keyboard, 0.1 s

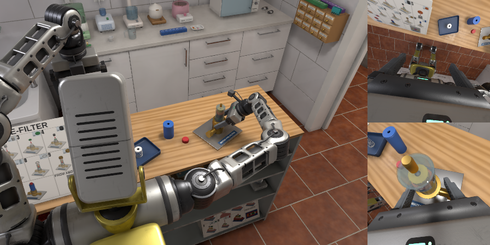R 173 854 922, -64 73 23, 34 0 94, 74. L -273 468 617, 0 100 0, 94 0 35, 110. Base. Camera 931, 1 68 73, 100 -1 0

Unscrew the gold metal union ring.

R> e9
